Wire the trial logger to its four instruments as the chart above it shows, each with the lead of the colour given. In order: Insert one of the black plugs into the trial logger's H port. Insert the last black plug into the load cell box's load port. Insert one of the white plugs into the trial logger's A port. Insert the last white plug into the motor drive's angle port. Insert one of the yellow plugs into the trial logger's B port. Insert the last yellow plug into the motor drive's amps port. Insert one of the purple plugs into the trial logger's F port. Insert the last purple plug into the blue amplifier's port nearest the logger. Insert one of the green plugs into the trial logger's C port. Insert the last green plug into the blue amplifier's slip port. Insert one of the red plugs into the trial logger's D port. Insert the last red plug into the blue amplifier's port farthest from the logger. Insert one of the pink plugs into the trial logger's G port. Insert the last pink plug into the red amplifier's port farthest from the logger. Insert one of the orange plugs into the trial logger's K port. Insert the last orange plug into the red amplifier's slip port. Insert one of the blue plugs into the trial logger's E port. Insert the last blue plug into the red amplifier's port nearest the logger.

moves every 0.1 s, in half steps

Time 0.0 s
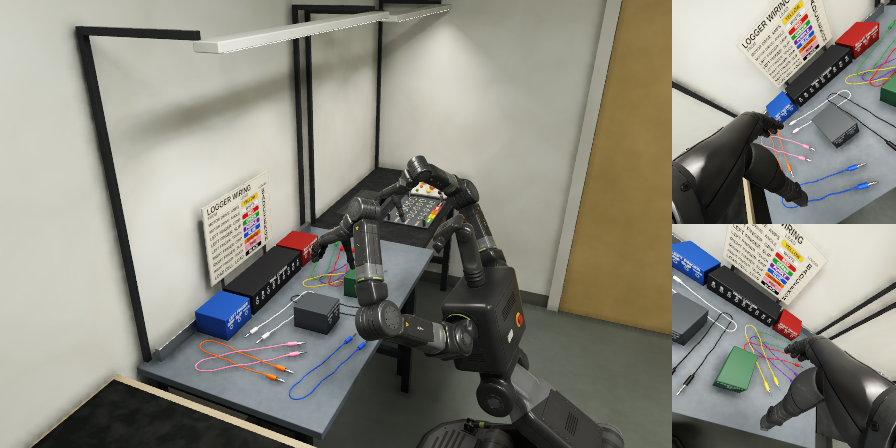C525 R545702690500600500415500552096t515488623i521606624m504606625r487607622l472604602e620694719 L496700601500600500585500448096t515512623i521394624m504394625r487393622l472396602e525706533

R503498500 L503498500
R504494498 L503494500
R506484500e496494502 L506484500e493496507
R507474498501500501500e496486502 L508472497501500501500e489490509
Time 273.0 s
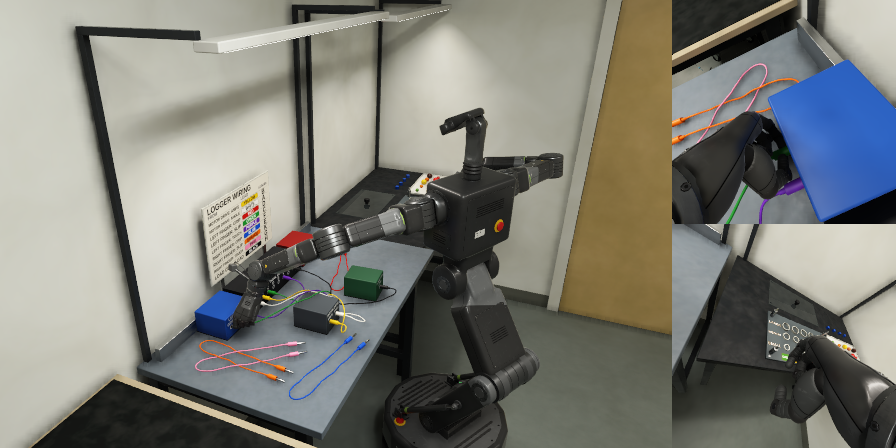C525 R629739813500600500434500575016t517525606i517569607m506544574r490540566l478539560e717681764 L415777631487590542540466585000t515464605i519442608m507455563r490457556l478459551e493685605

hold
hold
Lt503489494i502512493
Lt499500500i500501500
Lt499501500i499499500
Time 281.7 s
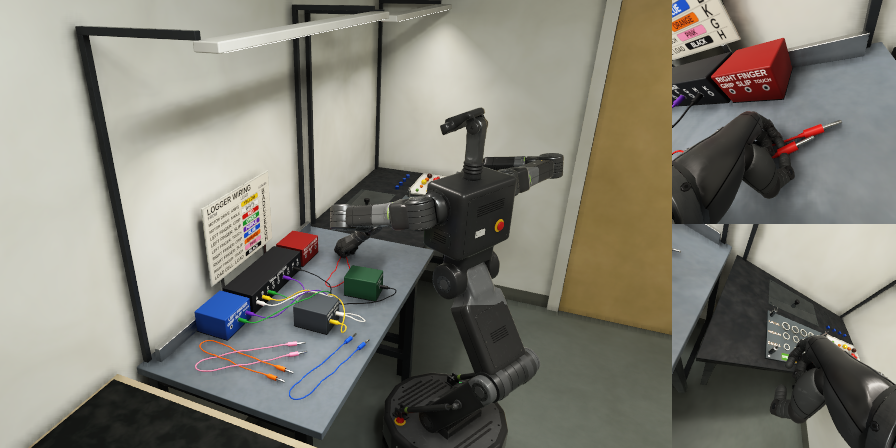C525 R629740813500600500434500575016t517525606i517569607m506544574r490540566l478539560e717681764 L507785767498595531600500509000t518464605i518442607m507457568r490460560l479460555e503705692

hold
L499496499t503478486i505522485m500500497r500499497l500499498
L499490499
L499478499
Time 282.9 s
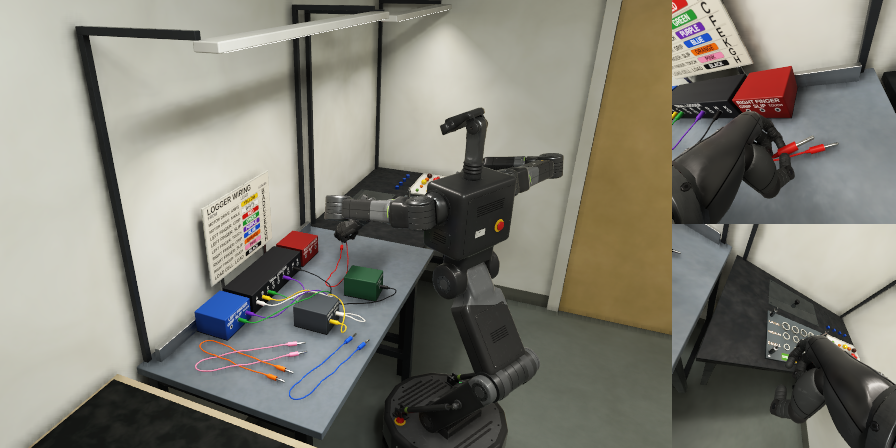C525 R629740813500600500434500575016t517525606i517569607m506544574r490540566l478539560e717681764 L507767767498595531600499509000t518464605i518442607m507455563r490457556l478458551e498694690

L499490499
hold
hold
hold
L494494486500496500500
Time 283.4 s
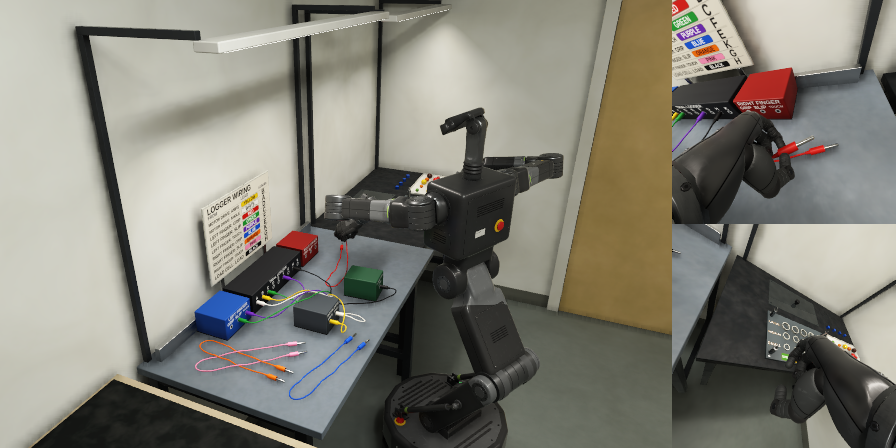C525 R629740813500600500434500575016t517525606i517569607m506544574r490540566l478539560e717681764 L507766767498595531600499509000t518464605i518442607m507455563r490457556l478458551e498694690

L483490471500492500500
L466484448501484499500e475486464
L455482427501476496500e468482449
L443478408501470496500e463482434
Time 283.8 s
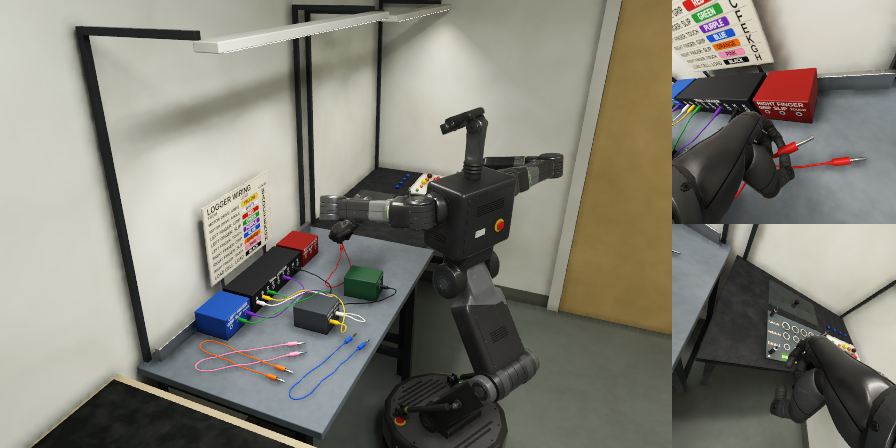C525 R629740813500600500434500575016t517525606i517569607m506544574r490540566l478539560e717681764 L500763756495595531597498522000t518464605i518442607m507455563r490457556l478458551e494691683

L435476396501466496500e460484419
L430478389501462496500e463484410
L429482388501462496500
L429486388501462496500
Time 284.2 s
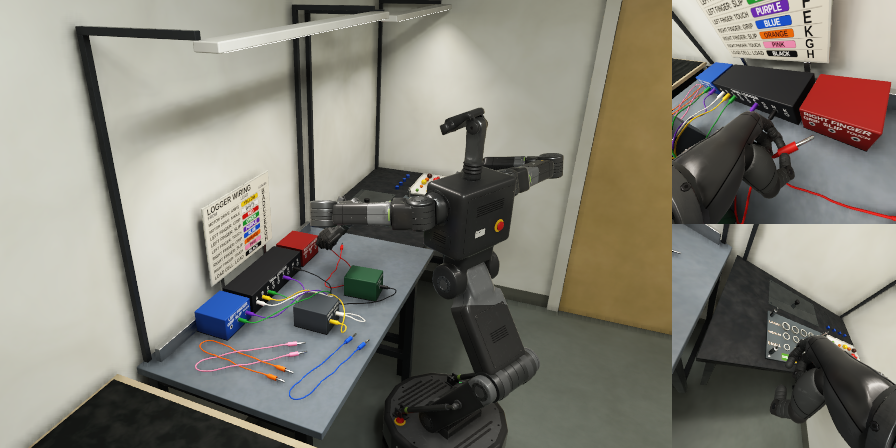C525 R629740813500600500434500575016t517525606i517569607m506544574r490540566l478539560e717681764 L485759734490595530588495547000t518464605i518442607m507455563r490457556l478458551e486689665

L429490388501462496500
L429492390501462496500e488488409
L429494388500462497500e494486411
L429496388501462496500e499488408
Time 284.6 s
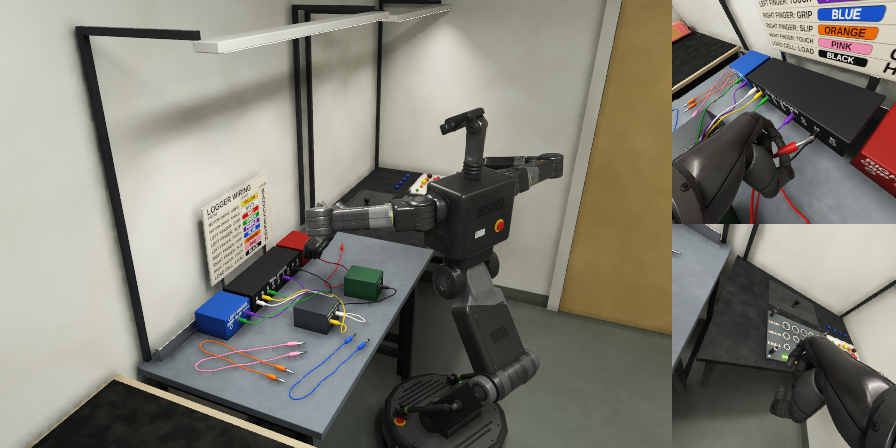C525 R629740813500600500434500575016t517525606i517569607m506544574r490540566l478539560e717681764 L471757711484595528572492568000t518464605i518442607m507455563r490457556l478458551e483687645

L429502390503462497500e504492412
L429506390503462497500
L432512393503464497500
L440518405501468499500
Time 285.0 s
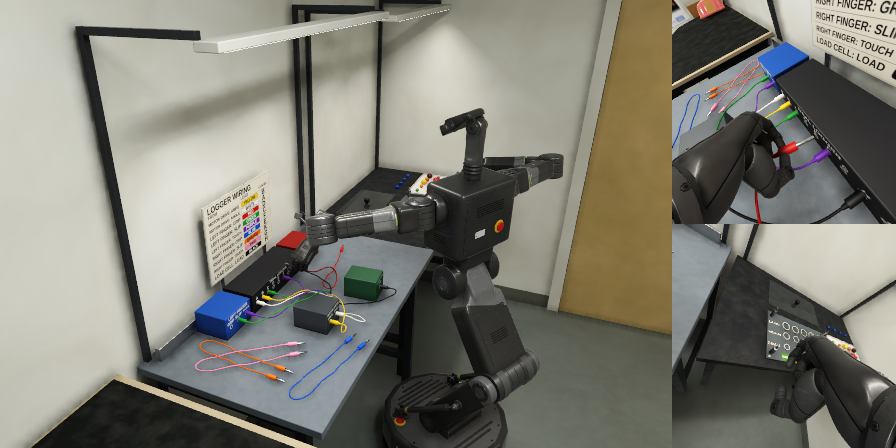C525 R629740813500600500434500575016t517525606i517569607m506544574r490540566l478539560e717681764 L458759691480595526554489583000t518464605i518442607m507455563r490457556l478458551e485686627

L451526423501474499500
L468534449501482499500
L480540468500488500500
L492546488
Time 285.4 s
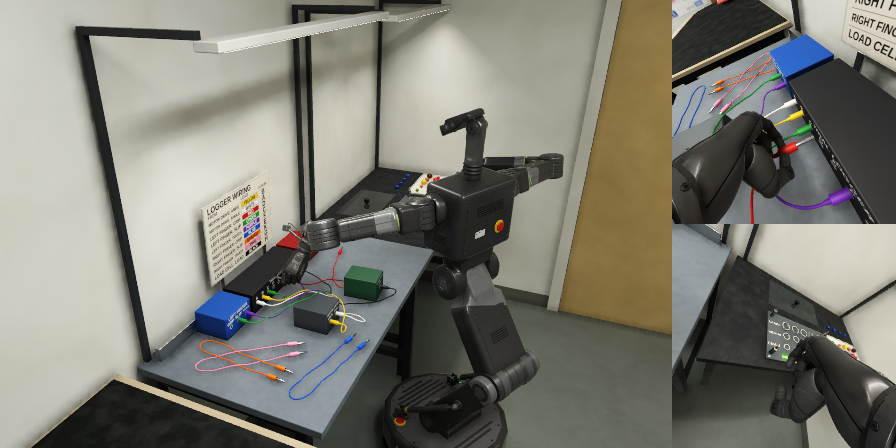C525 R629740813500600500434500575016t517525606i517569607m506544574r490540566l478539560e717681764 L450767679477594524541487590000t518464605i518442607m507455563r490457556l478458551e487687621

L497550497e497508516
L500546500
L500538500
L501530501
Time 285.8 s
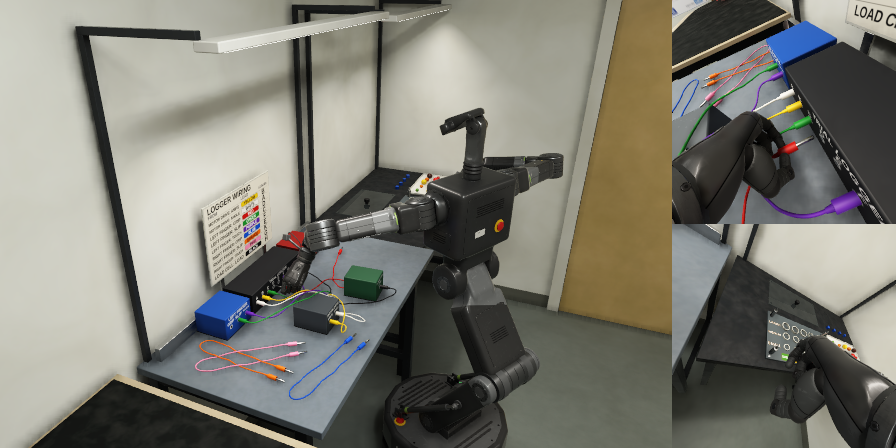C525 R629740813500600500434500575016t517525606i517569607m506544574r490540566l478539560e717681764 L450776679477595523541488590000t518464605i518442607m507455563r490457556l478458551e486689625

L500518500
L500508500
hold
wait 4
L501500501
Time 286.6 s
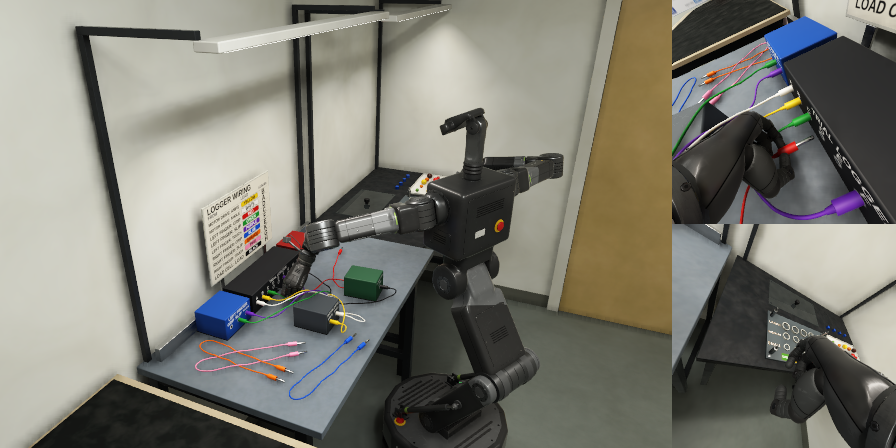C525 R629740813500600500434500575016t517525606i517569607m506544574r490540566l478539560e717681764 L450778679477595523541488590000t518464605i518442607m507455563r490457556l478458551e486690626

hold
hold
hold
L497496503503502500500
L495492506503504500500
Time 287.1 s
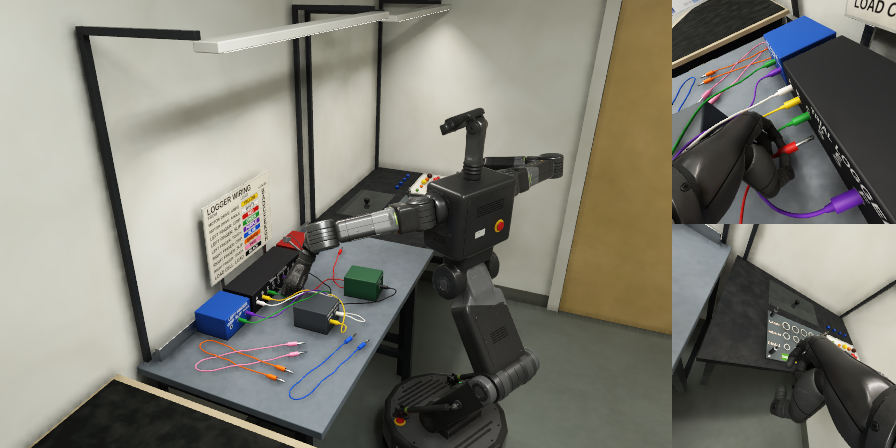C525 R629740813500600500434500575016t517525606i517569607m506544574r490540566l478539560e717681764 L450778679477594524542487590000t518464605i518442607m507455563r490457556l478458551e486690626

L490492508
L488496508
L486500509
L488500508
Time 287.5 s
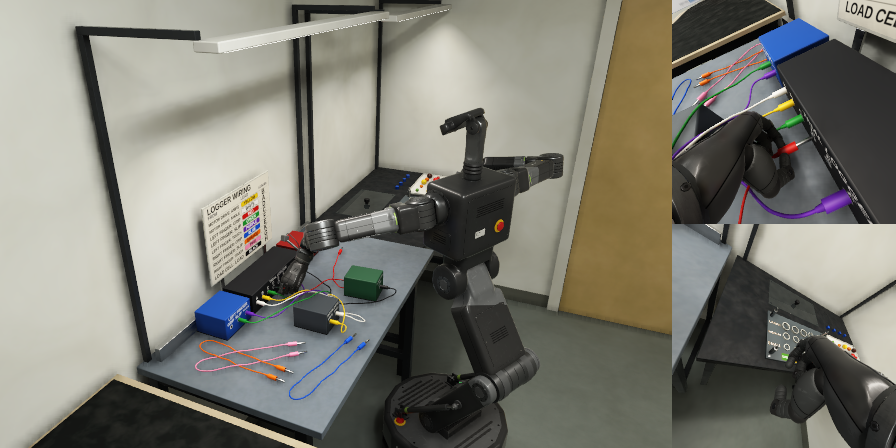C525 R629740813500600500434500575016t517525606i517569607m506544574r490540566l478539560e717681764 L448777681478594525543487589000t518464605i518442608m507455563r490457556l478458551e486690627

L490498505
hold
hold
hold
L493500502
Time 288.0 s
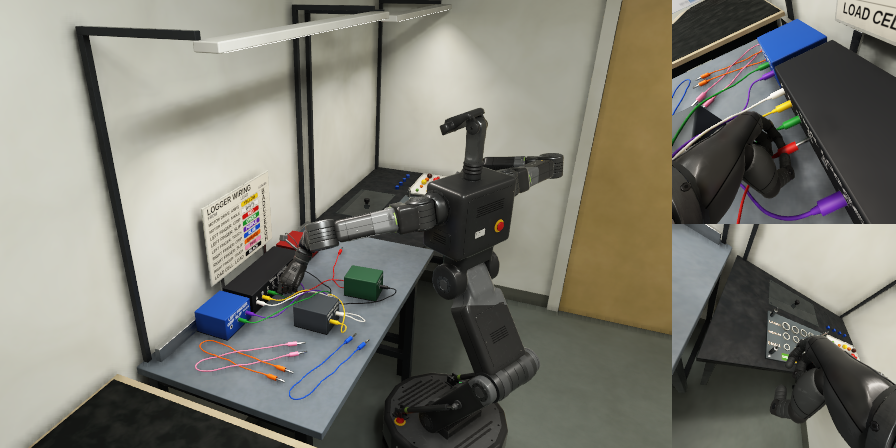C525 R629740813500600500434500575016t517525606i517569607m506544574r490540566l478539560e717681764 L447777681478594525543487589000t518464605i518442608m507455563r490457556l478458551e486691627

L486500504
L485498505
L486498506
hold
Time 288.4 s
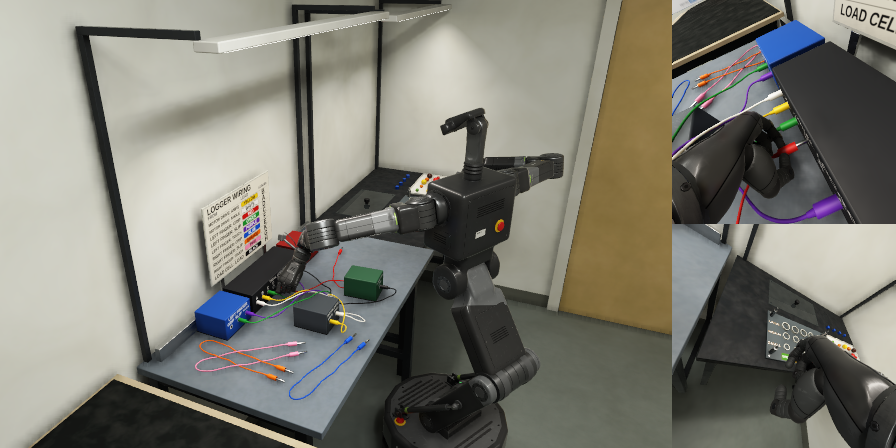C525 R630740813500600500434500575016t517525606i517569607m506544574r490540566l478539560e717681764 L445777682478594524543487590000t518464605i518442608m507455563r490457556l478458551e485691629

hold
hold
L494500500
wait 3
Lt501488493i502512493
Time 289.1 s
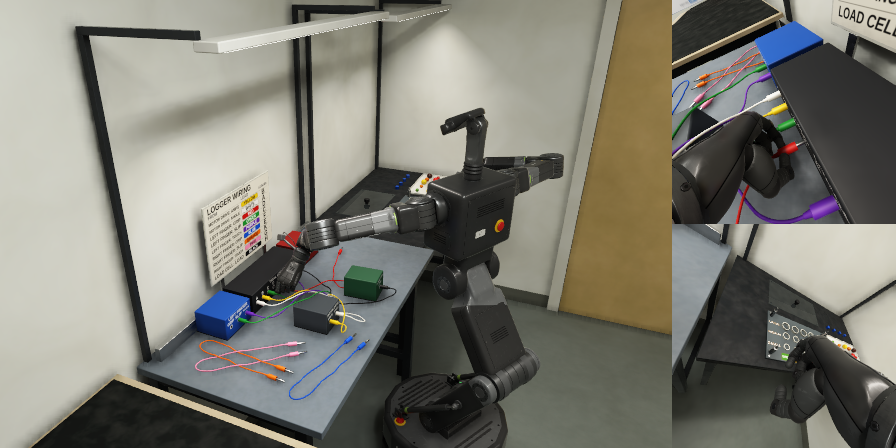C525 R630740813500600500434500575016t517525606i517569607m506544574r490540566l478539560e717681764 L444777682477594524543487590000t518464605i518442608m507455563r490457556l478458551e485691629

Lt501500500i500501500
Lt500501500i500499500
Lt500501500i500499500
Lt500502499i500498499
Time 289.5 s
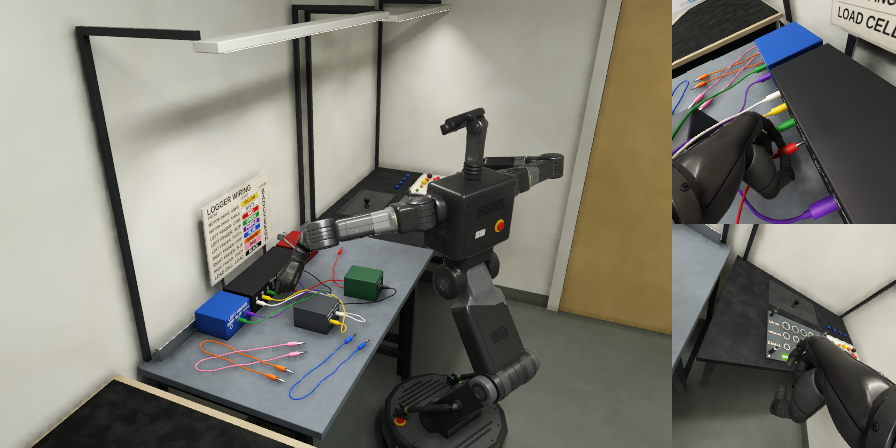C525 R630740813500600500434500575016t517525606i517569607m506544574r490540566l478539560e717681764 L444777683477594525543487589003t518466606i518441608m507455563r490457556l478458551e485691629

Lt500503500i500497499
Lt500504500i499495500
hold
Lt500501500i499495501
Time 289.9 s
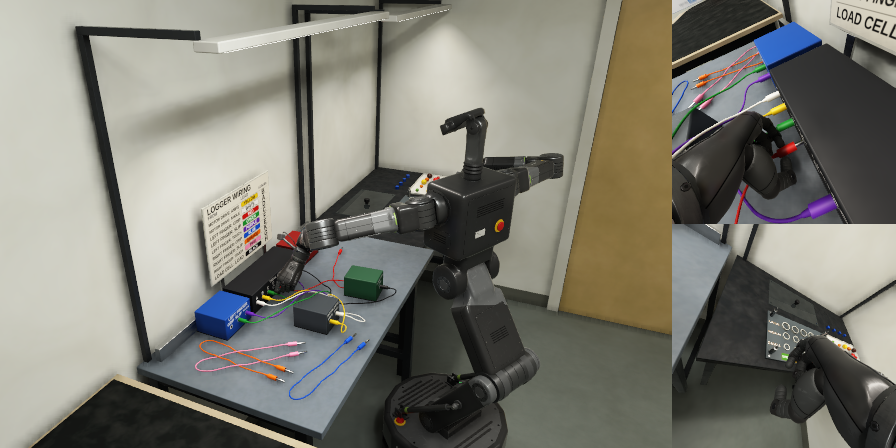C525 R630740813500600500434500575016t517525606i517569607m506544574r490540566l478539560e717681764 L444777683477594525543487589008t518470606i518439607m507455563r490457556l478458551e485691629

Lt500499500
L500500494i499496501
L505496491497500500500i499496501
L511494488496500502500i499496501
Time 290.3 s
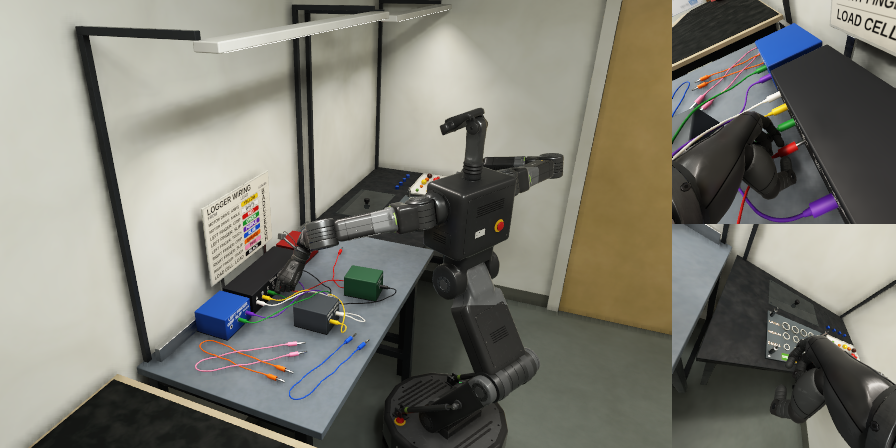C525 R629740813500600500434500575016t517525606i517569607m506544574r490540566l478539560e717681764 L445776683477594524543488589008t518469606i518437607m507455563r490457556l478458551e485691629

L515498486494498503500
L519500488494498503500
L521500489492498503500t500501500m500501503r500501502l500501501
L517500491m500501507r500504504l501502505
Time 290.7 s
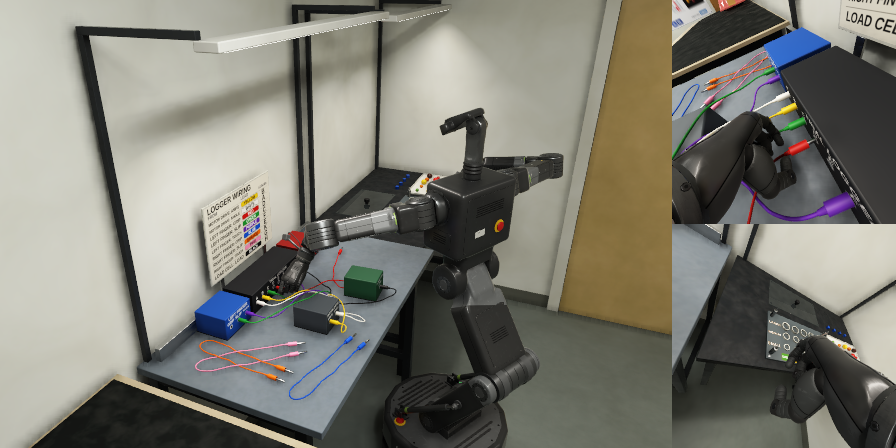C525 R629740813500600500434500575016t517525606i517569607m506544574r490540566l478539560e717681764 L448776680474595519542494590009t518469606i517434608m507455565r490458557l478458551e485691628

Lt500501501i500499501m500502507r500501505l500501503
Li500501501m500501507r500501503l501502505
Li500501500r500499504l500500503
Lt500495500i501506499m500500504r500501506l501501505
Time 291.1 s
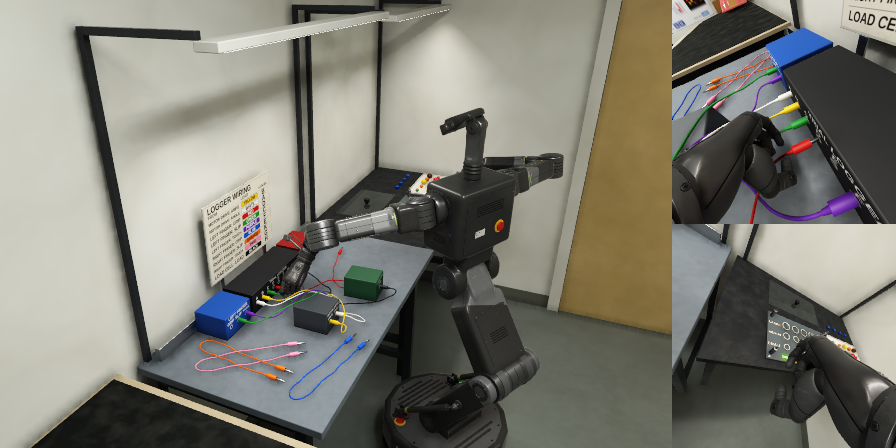C525 R629740813500600500434500575016t517525606i517569607m506544574r490540566l478539560e717681764 L449776679474595518542494590009t518470607i517435608m507457573r490459562l478460557e486691628

Lt500496500i501506499
Li501506500
Li501505500
Lt499499500i500504500
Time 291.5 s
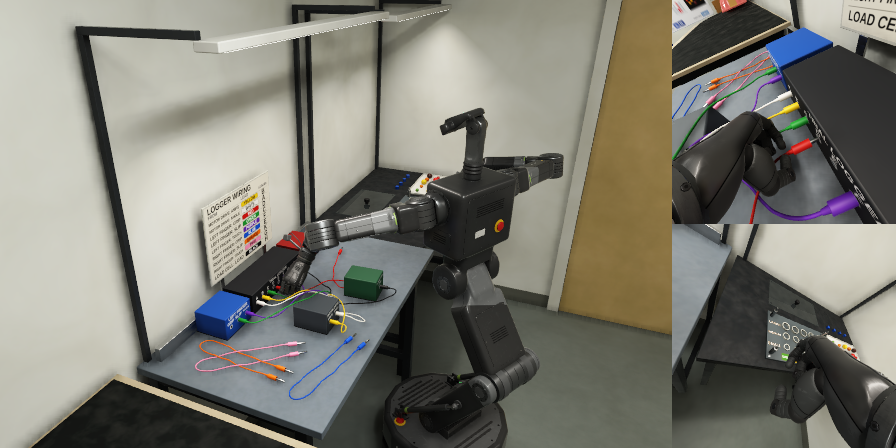C525 R629740813500600500434500575016t517525606i517569607m506544574r490540566l478539560e717681764 L449776679474595519542494590002t518466607i519441608m507457575r490460566l479461560e486691628

Lt500498500
Lt500497500
Lt500500499i500502499m500499499r500500499
Lt500496497i501506497m500500498r500500498l500500498
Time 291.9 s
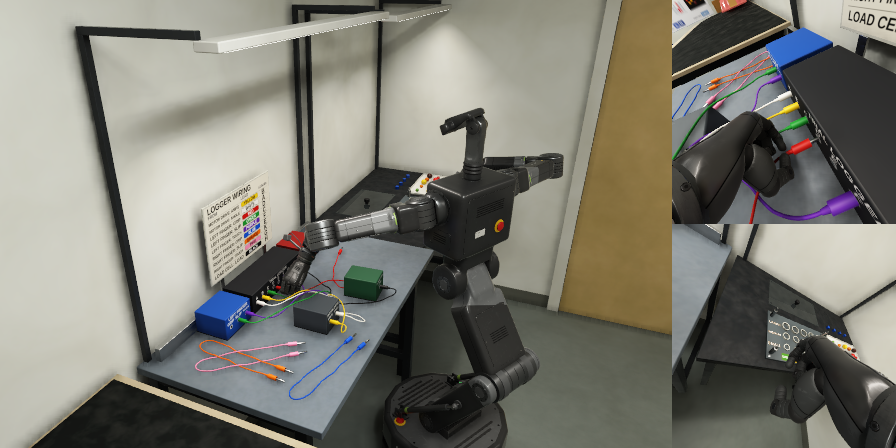C525 R629740813500600500434500575016t517525606i517569607m506544574r490540566l478539560e717681764 L449776679474595519542494590000t518464606i519444608m507457574r490460566l479461560e485691628

Lt500501500i500501500m499500500r500500499l500501500
Lt500497499i500503499m500500499r500500499l500500499
Lt500500501i499497501m500500501r500500501l500500501
Lt500500501
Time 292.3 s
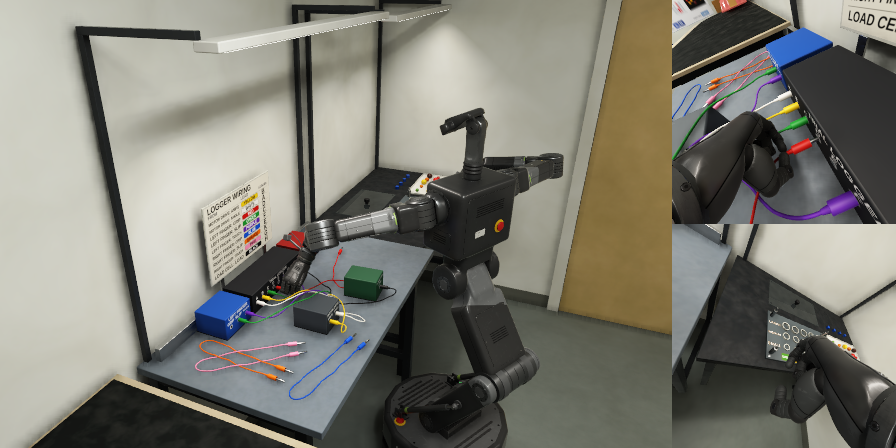C525 R629740813500600500434500575016t517525606i517569607m506544574r490540566l478539560e717681764 L449776679474595519542494590000t518462605i519446607m507457573r490460565l479461559e486691628

hold
hold
L494498503
L489498506
L483498509
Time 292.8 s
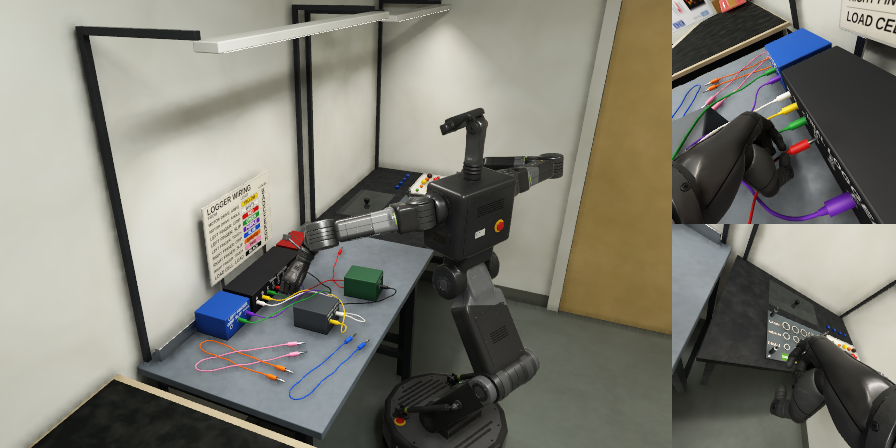C525 R629740813500600500434500575016t517525606i517569607m506544574r490540566l478539560e717681764 L448776680474595519542494590000t518463606i519444607m506457574r490460566l478461560e485691629

L482500508
L482498508
L478498510i500499501
L475498513e495494520
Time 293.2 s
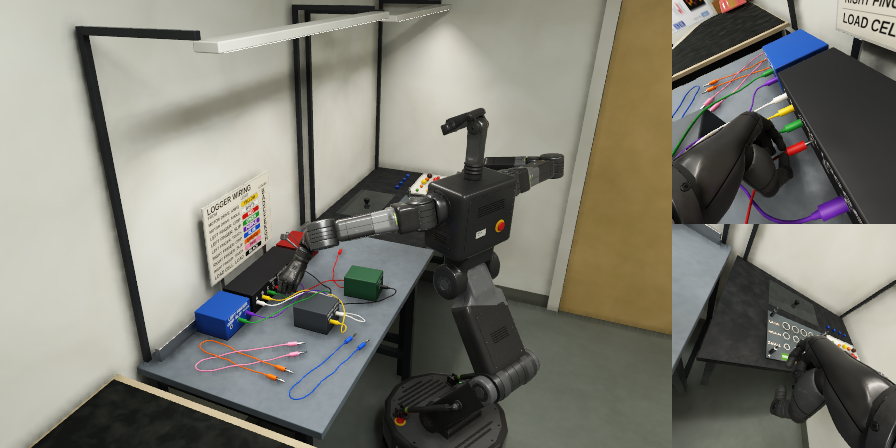C525 R630739813500600500434500575016t517525606i517569607m506544574r490540566l478539560e717681764 L446776681475595518542494591000t517462606i519444607m506457574r490460566l478461560e485692630

L471500514e497496519
hold
L485500508500500500500
L488498505t502500501
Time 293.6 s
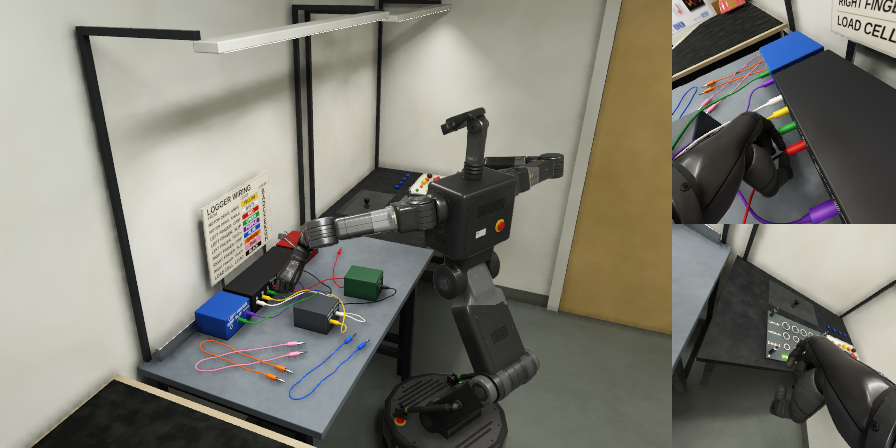C525 R630740813500600500434500575016t517525606i517569607m506544574r490540566l478539560e717681764 L444776682475595518542494591000t517463606i519443607m506457574r490460566l478461560e485691632

Li500500502
hold
L492500503
L500500500t502500500
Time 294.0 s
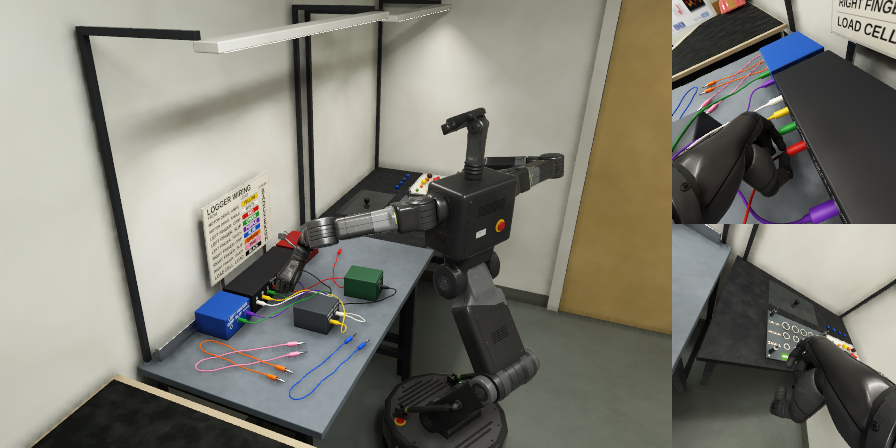C525 R630740813500600500434500575016t517525606i517569607m506544574r490540566l478539560e717681764 L444776682474595518542494591000t517463607i519444608m506457574r490460566l478461560e485691632

L504500498
hold
Li500500499
Lt501500500
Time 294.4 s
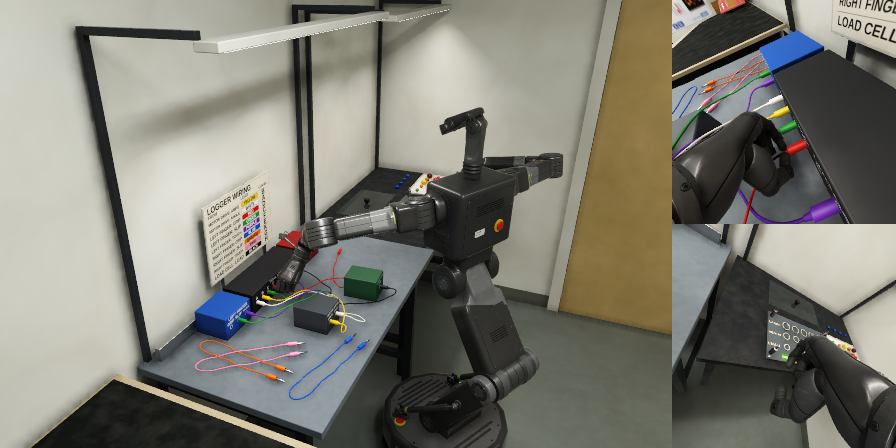C525 R629740813500600500434500575016t517525606i517569607m506544574r490540566l478539560e717681764 L444776682474595518542494591000t518462607i519443609m506457574r490460566l478461560e485691631

hold
L500500500
hold
hold
L500500497t499500500
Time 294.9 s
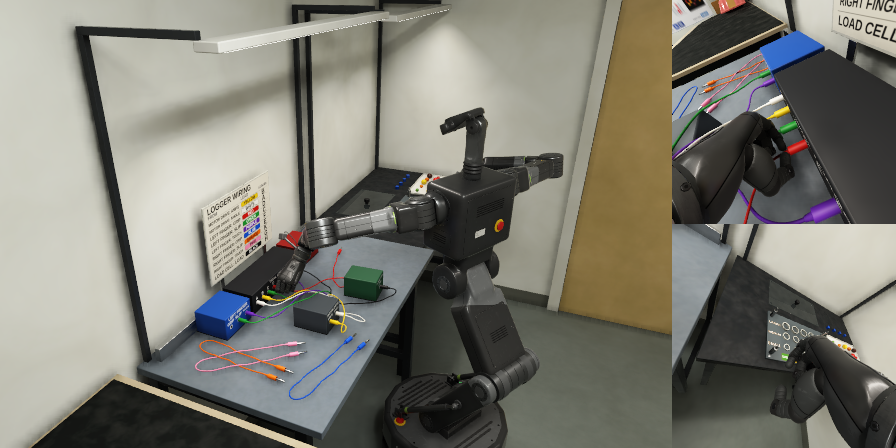C525 R629740813500600500434500575016t517525606i517569607m506544574r490540566l478539560e717681764 L444776682474595518542494591000t519462607i519443608m506457574r490460566l478461560e485691631

hold
L500500500
L500500500
hold
Lt499503500i499497500
Lt500510500i499492499
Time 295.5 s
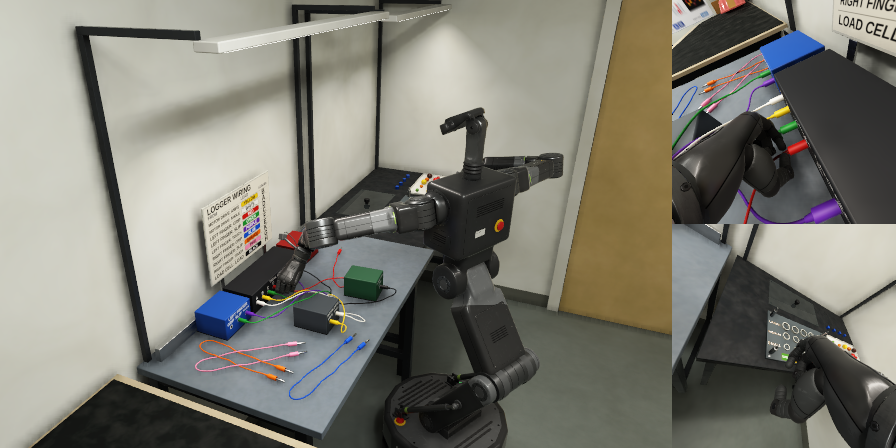C525 R629740813500600500434500575016t517525606i517569607m506544574r490540566l478539560e717681764 L444776681474595518542494591000t517464607i518442608m506457574r490460566l478461560e485691631

Lt500511501i499491499
Lt500507501i499494500
Lt500501499i499495501
Lt500499499i499495501
L500498497i499495501
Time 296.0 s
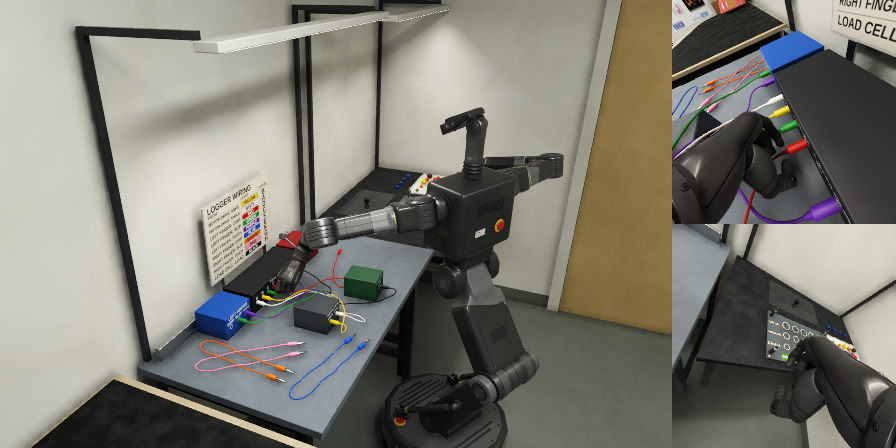C525 R629740813500600500434500575016t517525606i517569607m506544574r490540566l478539560e717681764 L445776682474595518542494591010t518472607i518437607m506457574r490460566l478461560e485691631

L501490496i499495502
L503482494
L508466497500502500500
L520454502500504500500t499504500i500498499
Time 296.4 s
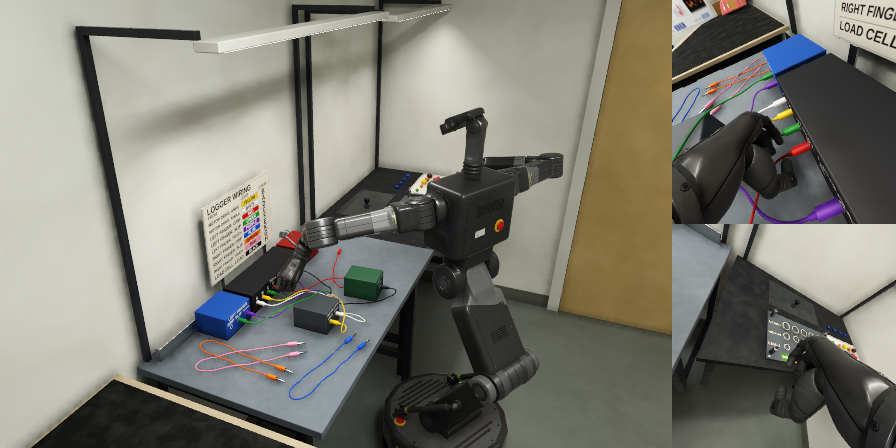C525 R629740813500600500434500575016t517525606i517569607m506544574r490540566l478539560e717681764 L445773681474595518542494590012t518472606i517431609m506457574r490460566l478461560e485690629

L532452515500512500500i500499499
L543460536500522500500i500500499
L551474562500534500500t500501500
L558488585499542501500e492498541
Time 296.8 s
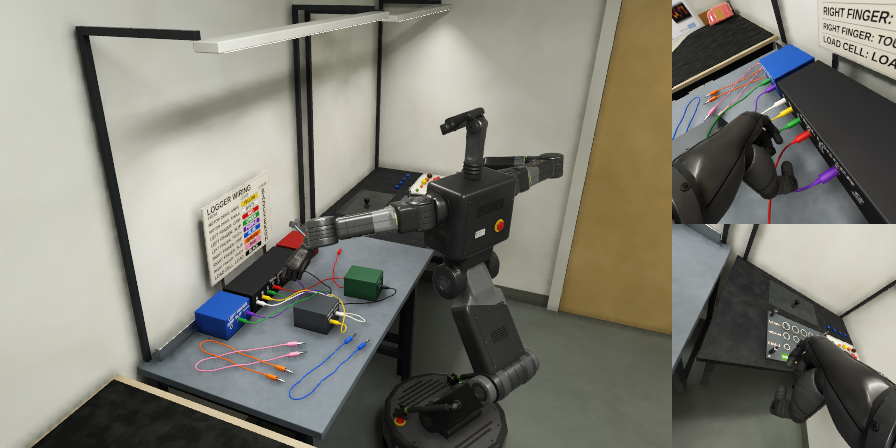C525 R629740813500600500434500575016t517525606i517569607m506544574r490540566l478539560e717681764 L454765688477595522555494583016t517475606i517431608m506457574r490460566l478461560e485688628

L562498602499550501500e492502557
L562500610499552501500e493506564
L564500611499554501500e495504565
L564500611500554503500e498504568
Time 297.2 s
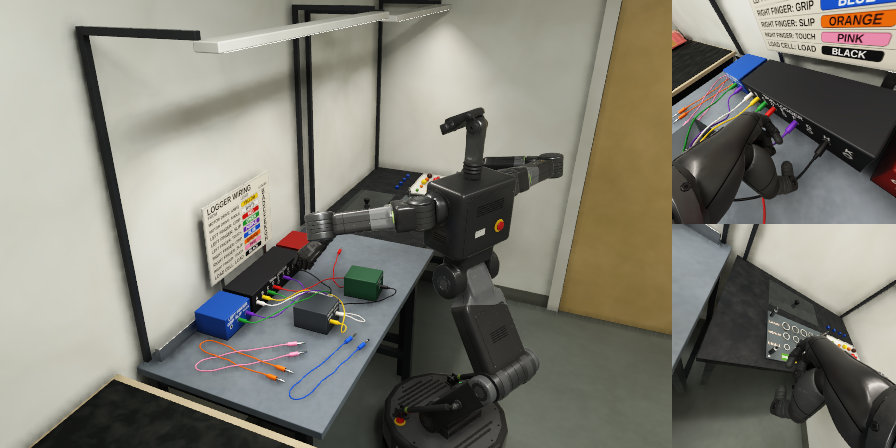C525 R629740813500600500434500575016t517525606i517569607m506544574r490540566l478539560e717681764 L467765710485595527581496559016t517475606i517431608m506457574r490460566l478461560e484688641

L562500610500554503500e501502568
L562500610500554503500e505506569
L562504610499554501500e508508569
L562508607500554500500e512508570
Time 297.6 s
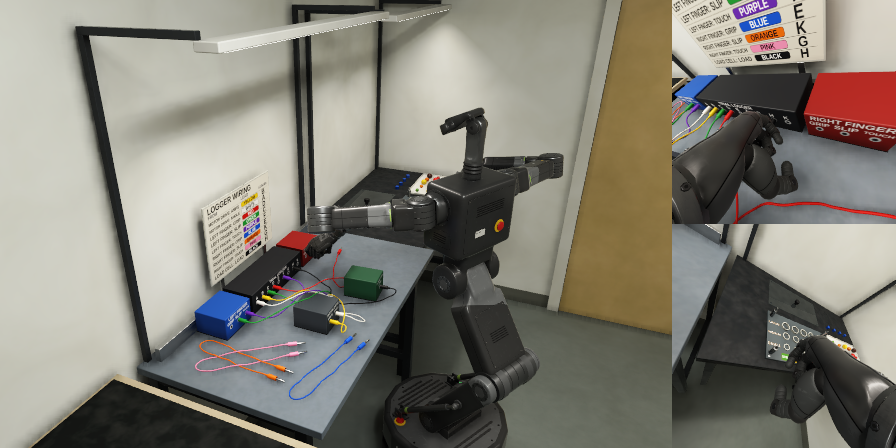C525 R629740813500600500434500575016t517525606i517569607m506544574r490540566l478539560e717681764 L478765730493595530596498528016t517475606i517431608m506457574r490460566l478461560e485689656

L561516609501552501500e515508570
L561522606503552503500e519512571
L555528595501546501500e520516561
L545524578501540501500e521518554
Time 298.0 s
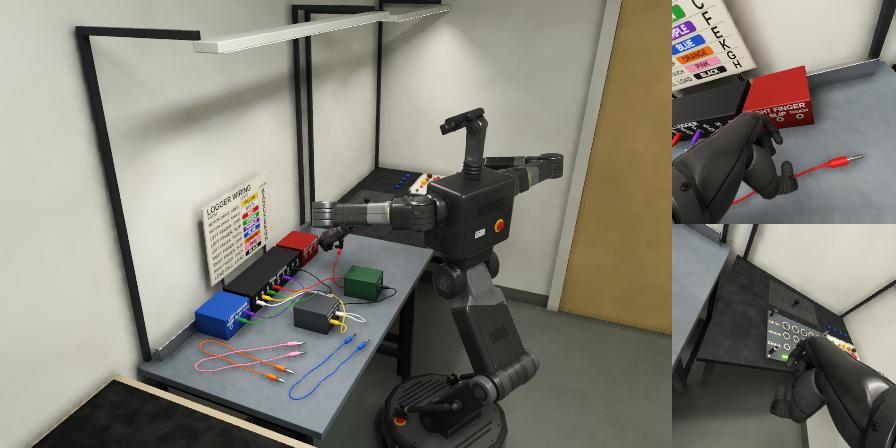C525 R629740813500600500434500575016t517525606i517569607m506544574r490540566l478539560e717681764 L493770755504595531599499488016t517475606i517431608m506457574r490460566l478461560e488692670

L531518558501528501500e518514540
L520512534501518501500e511506523
L508506515
hold
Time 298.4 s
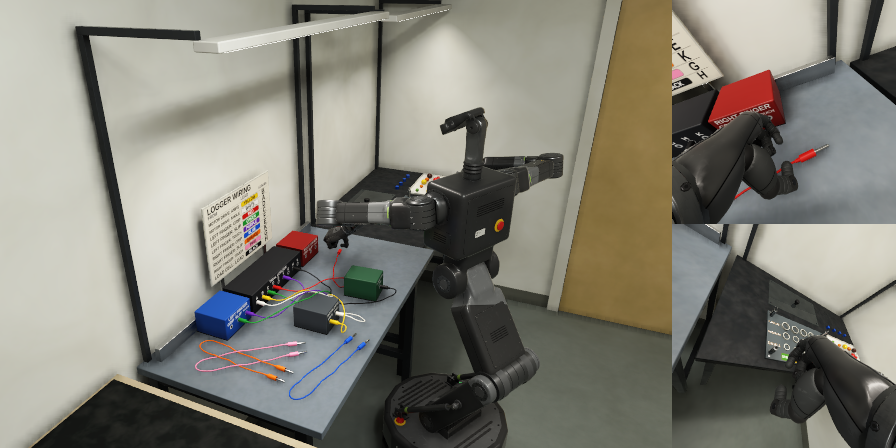C525 R629740813500600500434500575016t517525606i517569607m506544574r490540566l478539560e717681764 L498773764508595530596500473016t517475606i517431608m506457574r490460566l478461560e491694676

hold
hold
L500498497500502500500
hold
L500502503500500500500
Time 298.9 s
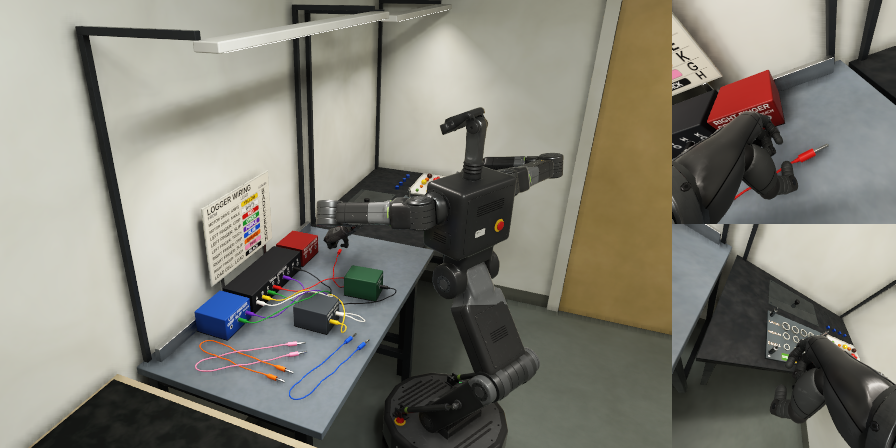C525 R629740813500600500434500575016t517525606i517569607m506544574r490540566l478539560e717681764 L498773764508595530596500473016t517475606i517431608m506457574r490460566l478461560e491694676

L502510510500498500500
L507520519500496500500
L508528526501494499500
L508532526
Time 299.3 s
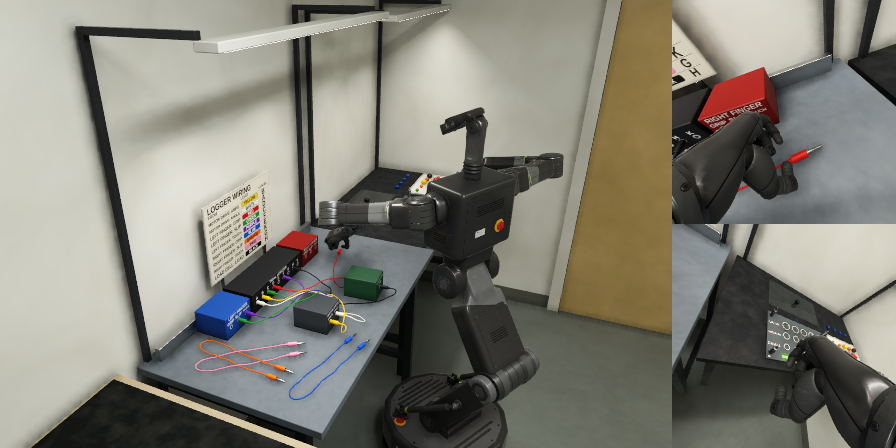C525 R629740813500600500434500575016t517525606i517569607m506544574r490540566l478539560e717681764 L499777768508595530597500475016t517475606i517431608m506457574r490460566l478461560e494697681

L505534521501496501500
L503530511
L503526503t500497500i500503500
L501518499i500502499e506506508
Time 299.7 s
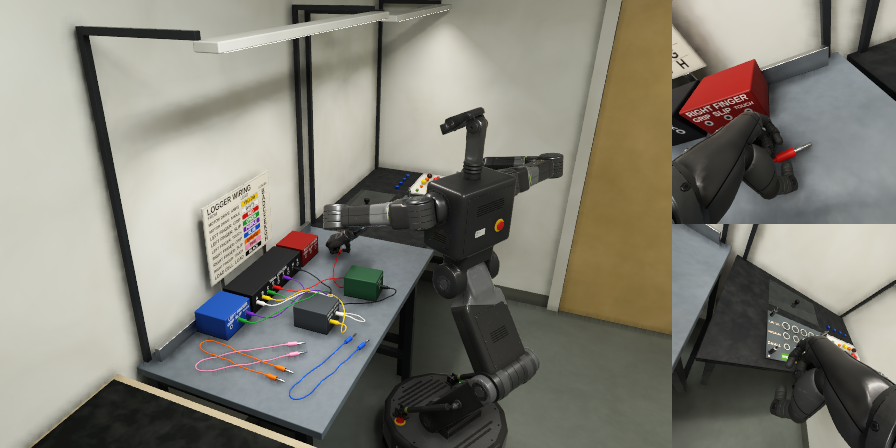C525 R629740813500600500434500575016t517525606i517569607m506544574r490540566l478539560e717681764 L500783771507595530597500477016t517475606i517432608m506457574r490460566l478461560e497702684

L500512497t501491497i502508497m500500498r500499498l500500498
L499504499t500501500i500501500m500499500r499500500l501500500
Lt501496498i501506498m500500499r500500499l501500499
Lt500503502i499497502m500500501r500500501l500500501
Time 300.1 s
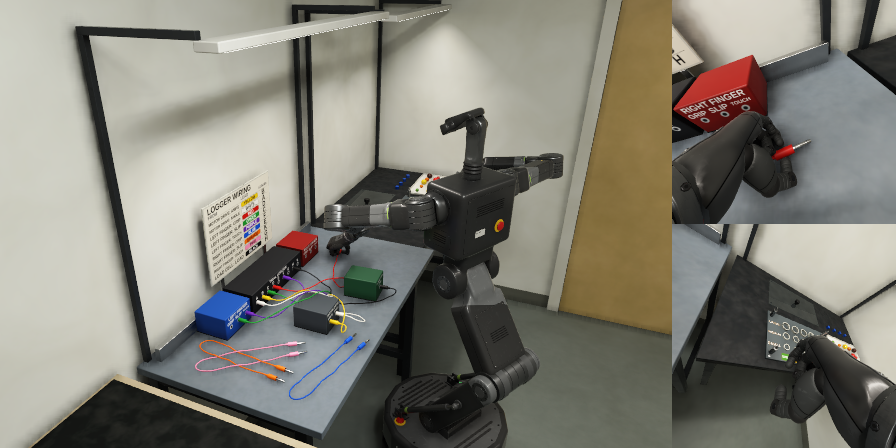C525 R629740813500600500434500575016t517525606i517569607m506544574r490540566l478539560e717681764 L500785771507595531597500477008t518470605i518437606m506456573r490460565l479461559e498702685

Lt500501501i500501501
Lt500498501i500503502r500500501
hold
Lt500496500i500505500
Lt500496500i501505500
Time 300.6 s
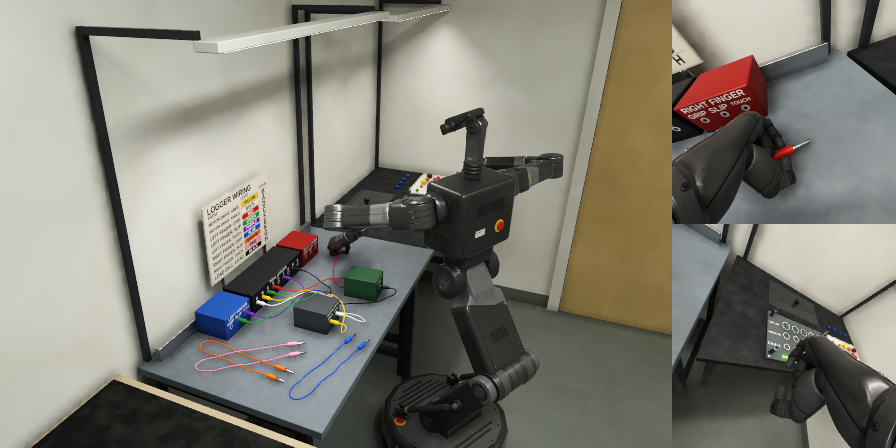C525 R629740813500600500434500575016t517525606i517569607m506544574r490540566l478539560e717681764 L500785771507595531597500477005t518468606i518440608m507457574r490460566l478461560e498702685

Li501505500
Lt501497498i501504498
Lt501488493i502512492m500500498r500500497l501500498
Lt503480487i504518486m500500497
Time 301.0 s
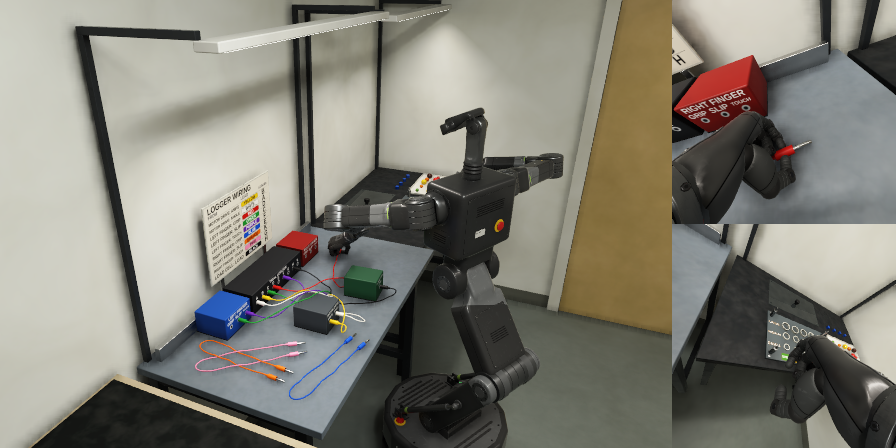C525 R629740813500600500434500575016t517525606i517569607m506544574r490540566l478539560e717681764 L500785771507595531597500477002t518466606i518443608m507457573r490460565l478461559e498702685

Lt503478486i505519485m500500497r500500497l501500497
Lt503478487i505521486m500500497r500500497l501500497
Lm500500497r500500497
Lm500500497r500500497l500500498
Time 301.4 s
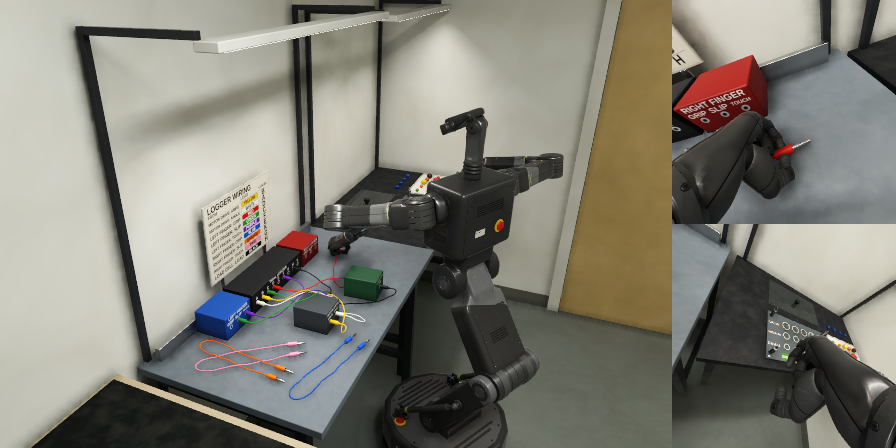C525 R629740813500600500434500575016t517525606i517569607m506544574r490540566l478539560e717681764 L500785771507595531597500477000t518465605i519443607m507457569r490460561l479461556e498702685

Lm500500497r500500497l500500498
hold
Li505521485m500500497r500499497l500499498
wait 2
L498496496t503478486m500499498r499499499l500499499
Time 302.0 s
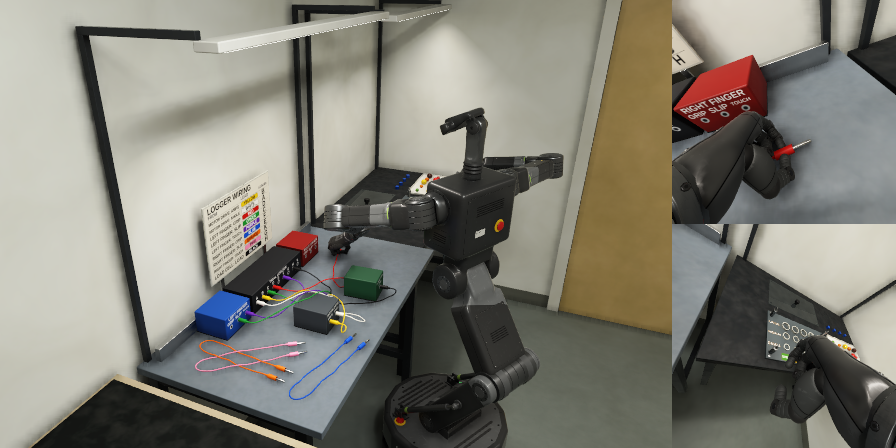C525 R629740813500600500434500575016t517525606i517569607m506544574r490540566l478539560e717681764 L500785771507595531597500477000t518465606i519443607m507457565r490459557l479460552e498702685

hold
hold
Lm500499499r500498499l500499499
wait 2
L500488497
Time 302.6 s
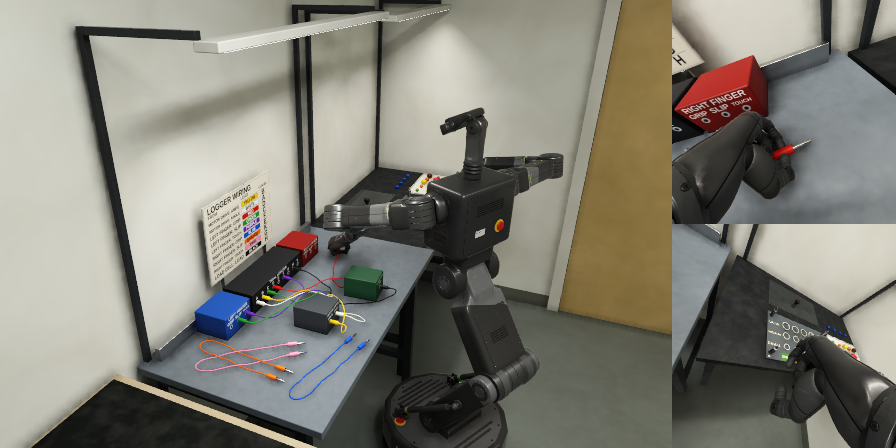C525 R629740813500600500434500575016t517525606i517569607m506544574r490540566l478539560e717681764 L500785771507595531597500477001t518465606i519443607m507455563r490457556l478458551e497702685

L500478494500500497500
L498464482500498494500
L498458466498494490500
L496450448498490487500
